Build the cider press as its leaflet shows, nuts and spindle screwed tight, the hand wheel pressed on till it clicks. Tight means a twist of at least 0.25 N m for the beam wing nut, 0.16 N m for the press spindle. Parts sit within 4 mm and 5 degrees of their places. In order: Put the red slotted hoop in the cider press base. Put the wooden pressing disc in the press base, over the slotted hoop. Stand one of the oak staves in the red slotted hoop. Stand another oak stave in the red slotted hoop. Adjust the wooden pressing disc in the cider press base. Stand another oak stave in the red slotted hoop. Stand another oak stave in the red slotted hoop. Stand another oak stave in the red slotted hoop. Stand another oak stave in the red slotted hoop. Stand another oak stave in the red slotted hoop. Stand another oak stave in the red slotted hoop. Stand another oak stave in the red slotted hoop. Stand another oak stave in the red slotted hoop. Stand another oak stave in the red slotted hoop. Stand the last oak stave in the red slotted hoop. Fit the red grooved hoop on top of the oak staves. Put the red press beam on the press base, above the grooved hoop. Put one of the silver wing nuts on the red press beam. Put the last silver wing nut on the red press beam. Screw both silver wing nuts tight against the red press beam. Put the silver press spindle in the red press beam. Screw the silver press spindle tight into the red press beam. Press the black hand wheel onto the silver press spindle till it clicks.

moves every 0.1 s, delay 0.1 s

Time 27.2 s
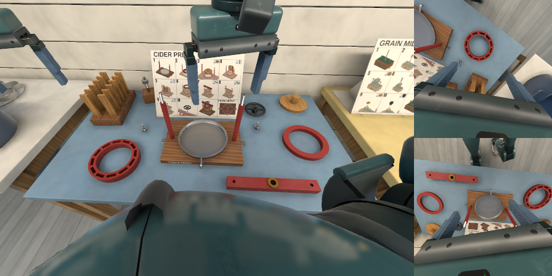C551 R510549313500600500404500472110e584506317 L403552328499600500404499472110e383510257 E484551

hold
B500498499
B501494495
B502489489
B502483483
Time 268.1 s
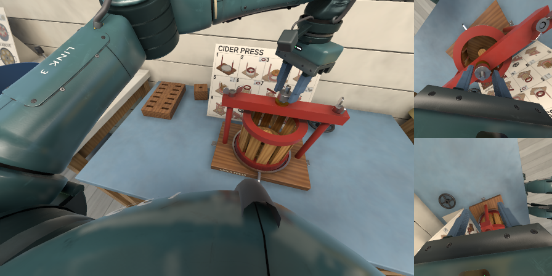C551 R612553311500600500458500409064e628511238 L551563336500600501457499590043e479519319 E514551

L500500499500445499500
L500500500500443499500
L500500501500443499500
L500500500500443499500
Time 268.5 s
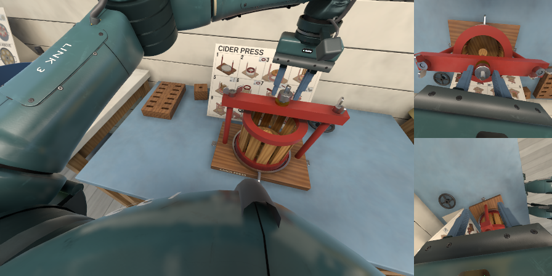C551 R612553311500600500458500409064e628511238 L551563336500600502405499530043e478517318 E514551

L500500500500443500500e500491496
L500500500499443500500
L501500500500443499500
L500500500500443499500
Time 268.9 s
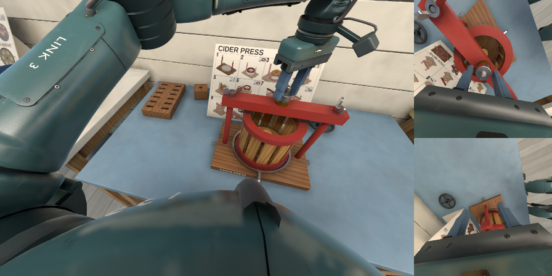C551 R612553311500600500458500409064e628511238 L551563336499600501415500448043e479514317 E514551

L500500500500443499500
L500500500500443499500
L500500500500443499500
L499500500500443500500
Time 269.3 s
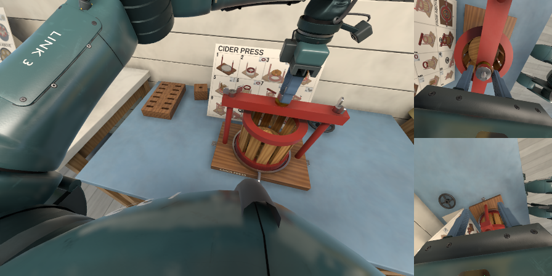C551 R612553311500600500458500409064e628511238 L551563336500600501483501401043e479512316 E514551

L500500500500443500500
L500500500500443499500e501490495
L500500500500443499500
L500499500500443499500
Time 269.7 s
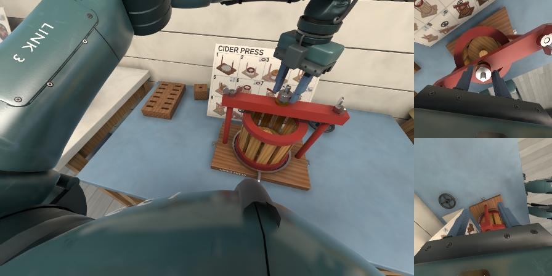C551 R612553311500600500458500409064e628511238 L551563336500600502564501423043e479509315 E514551

L500500500500443499500
L500500500500443499500
L500500500500443500500
L500500500500447500500
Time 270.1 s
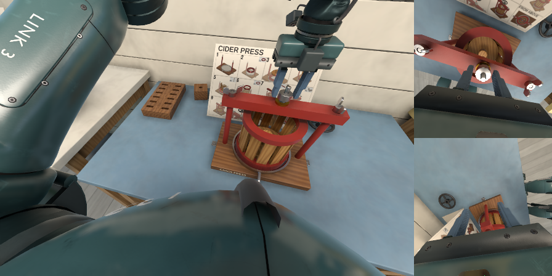C551 R612553311500600500458500409064e628511238 L551563336500600502600500498043e479505313 E514551

L500500500500467500500
hold
hold
hold
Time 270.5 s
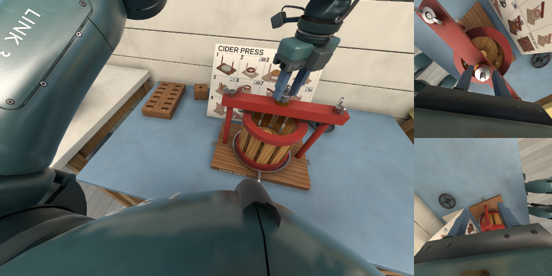C551 R612553311500600500458500409064e628511238 L551563336499600502593500537043e480504311 E514551

L500500500500500500460
L500500500500500500460
L500500500500500500462
hold
L500500500500513500500
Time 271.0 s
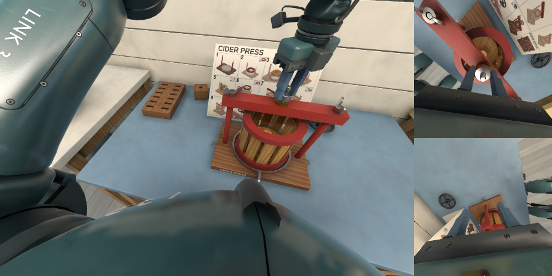C551 R612553311500600500458500409064e628511238 L551563336499600502593500537033e480504311 E514551

L500500500500536500500
L500500500500551500500
L500501500500556501500e499506504
L500500500500557501500
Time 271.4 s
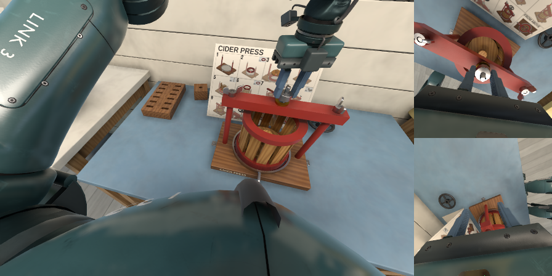C551 R612553311500600500458500409064e628511238 L551563336500600502600500493033e479506313 E514551

L500500500500558501500
L499500500500558501500
L499500500500557501500
L499500500501556501500
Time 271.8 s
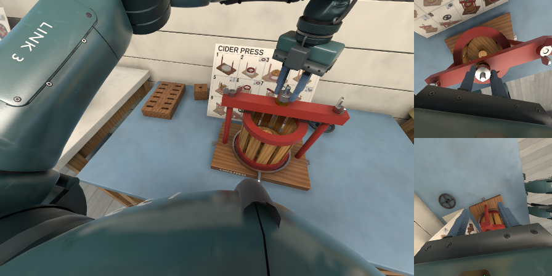C551 R612553311500600500458500409064e628511238 L551563336501600501559500419033e479509315 E514551

L499500501501557501500
L498500501501557501500
L498500501501557501500e500503501
L498500502502557501500
